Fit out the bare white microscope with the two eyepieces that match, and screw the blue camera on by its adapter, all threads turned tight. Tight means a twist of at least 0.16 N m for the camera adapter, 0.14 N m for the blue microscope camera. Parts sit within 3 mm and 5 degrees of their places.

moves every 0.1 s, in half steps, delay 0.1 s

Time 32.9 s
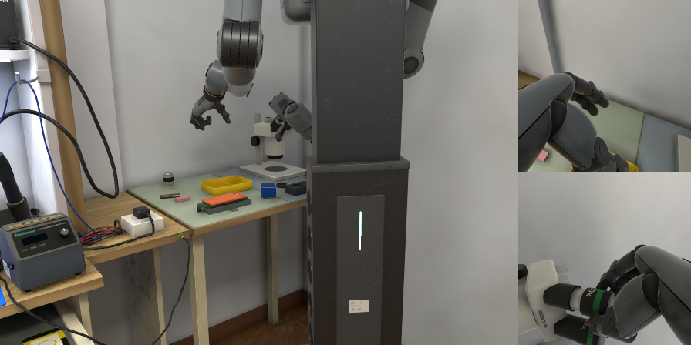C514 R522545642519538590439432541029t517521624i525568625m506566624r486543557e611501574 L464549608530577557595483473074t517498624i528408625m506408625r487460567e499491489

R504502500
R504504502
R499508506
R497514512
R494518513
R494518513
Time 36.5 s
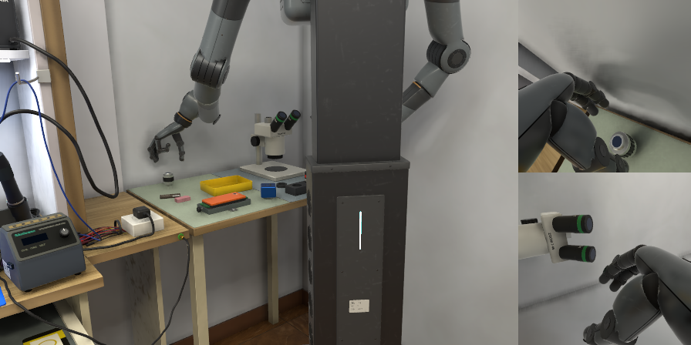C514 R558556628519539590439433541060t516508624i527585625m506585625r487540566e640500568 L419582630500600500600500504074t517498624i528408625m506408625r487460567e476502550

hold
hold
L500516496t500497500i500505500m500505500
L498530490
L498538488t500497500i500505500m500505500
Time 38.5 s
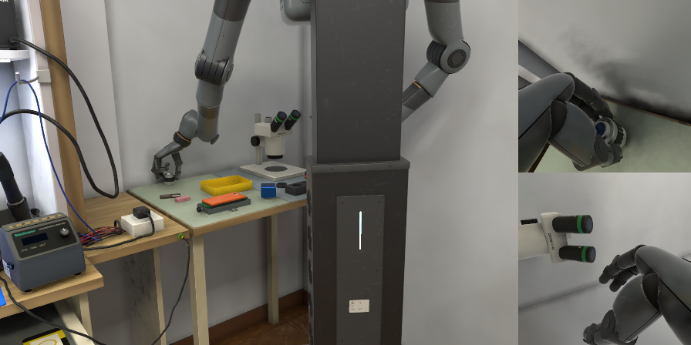C514 R558556628519539590439433541060t516508624i527585625m506585625r487540566e640500568 L418598627500600500600500502031t516480624i525434625m506433625r487460567e478502557

L505498498500498500500t501493499i500503499m500504499r500500499
L505498498500498500500t502488498i500506498m500507498r500500497
Lt501490498m500505498
Lt501489498m500505498r500500497
Lr500500497
Lt501488497i500506498r500500497
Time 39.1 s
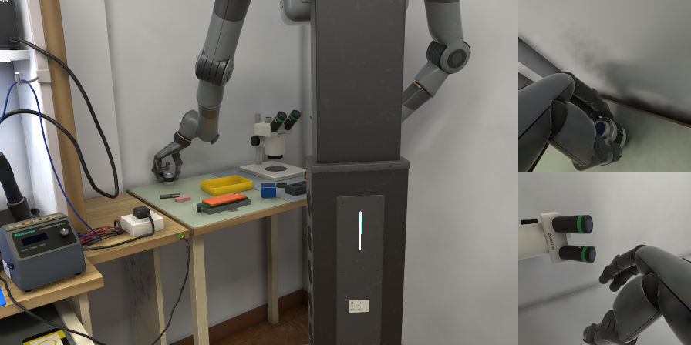C514 R558556628519539590439433541060t516508624i527585625m506585625r487540566e640500568 L418598627500600500600500504029t517479624i525434625m506434625r487460564e478501558

Lm500505498r500500497
Lr500500497
Lt501487498
L503496499i499507498m500506498r500499498
hold
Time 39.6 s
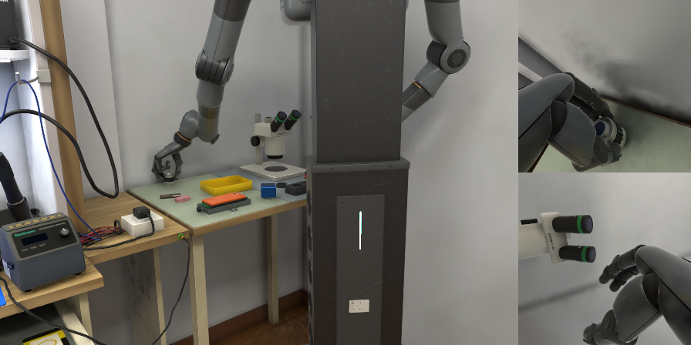C514 R558556628519539590439433541060t516508624i527585625m506585625r487540566e640500568 L418598627500600500600500504028t517479623i525434624m506434624r487460559e478501558

Lr500499499
Lt502486497r500499499
Lr500499499
L505484498t502485497i499508498r500499499
L505458498m500507498
L513436501
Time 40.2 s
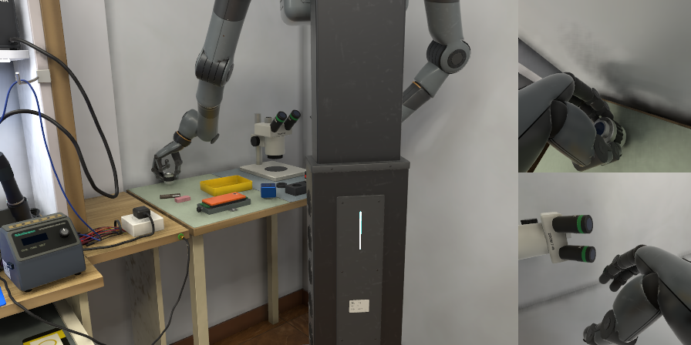C514 R558556629519539590439433541060t516508624i527585625m506585625r487540566e640500568 L418596627500600500600500504028t517479623i525434625m506434625r486457557e477502555

L528428510500504500500t502485497
L550430520499510502500m500507497
L572434531499514502500e497500488
L583438536500516500500e498500495
L584438537500516500500e502500501
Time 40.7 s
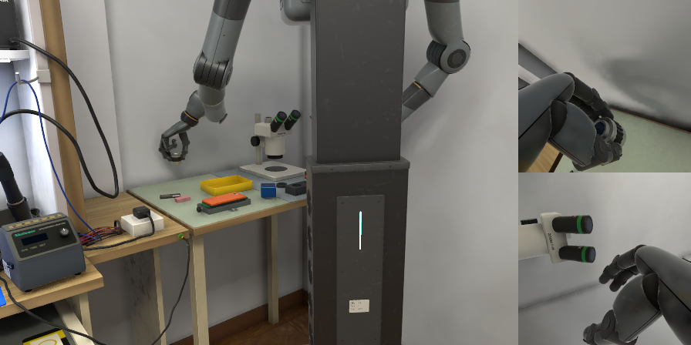C514 R558556628519539590439433541060t516508624i527585625m506585625r487540566e640500568 L427579632500600500600500498028t517479624i525434625m506434624r486457556e478504547

L584438538500516500500e504502506
L584438538500516500500e503500512
L584438537498518499500
L584438538498518499500
L584440538500516500500
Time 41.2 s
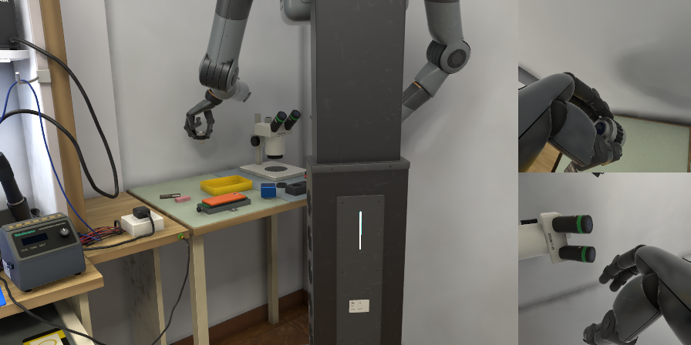C514 R558556628519539590439433541060t516508624i527585625m506585625r487540566e640500568 L451560643500600500598500480028t517479624i525434625m506434624r486457556e483505549

L584438538500516500500
L583440536500516500500
L584440537500516500500
L585444539500512500500e506492537
L589450541
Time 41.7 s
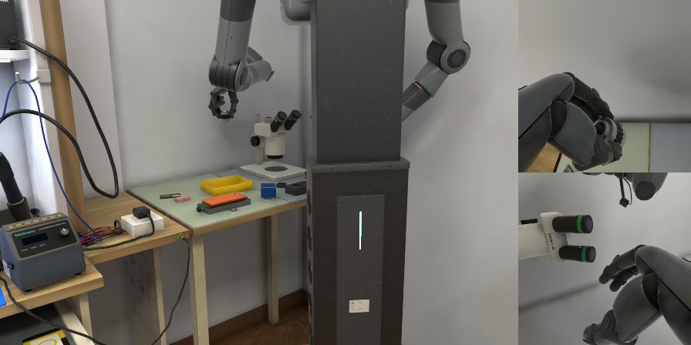C514 R558556628519539590439433541060t516508624i527585625m506585625r487540566e640500568 L473544654500600501594500466028t517479624i525434625m506434624r486457556e489505558

L592460544
L598472547498492499500e517480562
L599482547498484499500e521474568
L598490547500480500500t500484497
L589496541500480500500
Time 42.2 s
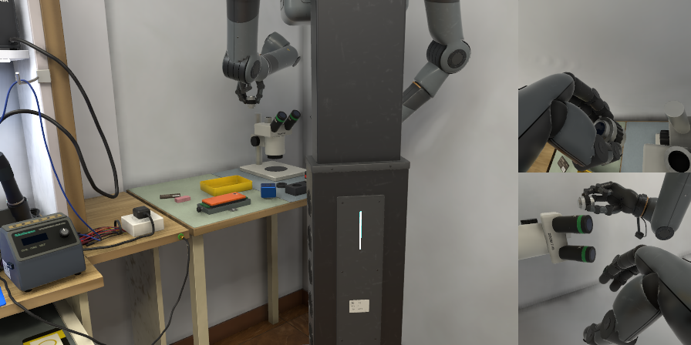C514 R558556628519539590439433541060t516508624i527585625m506585625r487540566e640500568 L497535666500600500596500472028t517479624i525434625m506434624r486457556e501499577

L571498533500482500500
L545498522501488498500
L522500510
hold
hold
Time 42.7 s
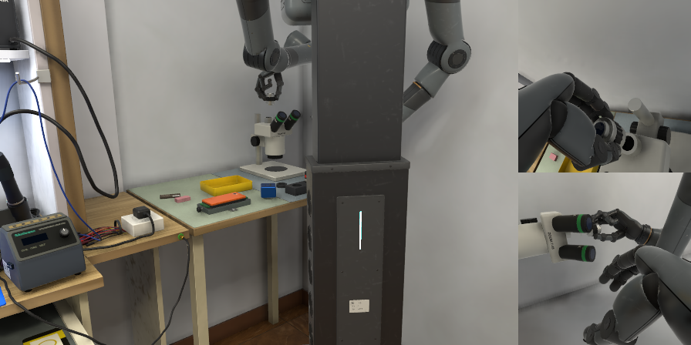C514 R558556628519539590439433542060t516508624i527585625m506585625r487540566e640500568 L510534672500600500599500483028t516479624i525435625m506434624r486457556e510494584

hold
hold
hold
L505506504t503485497
hold
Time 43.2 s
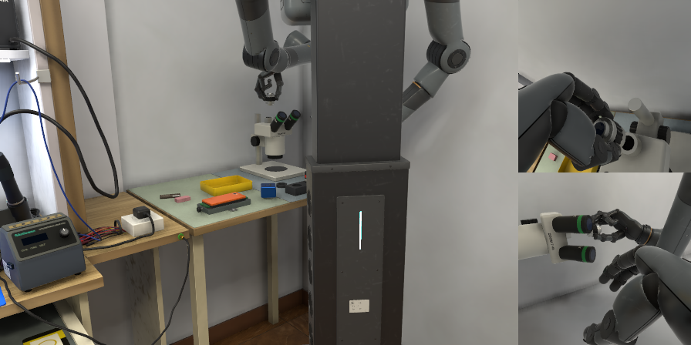C514 R558556628519539590439433541060t516508624i527585625m506585625r487540566e640500568 L510534672500600501599500483028t516479624i525435625m506434624r486457556e510494584

hold
hold
L500528500
L496550498
L494554498
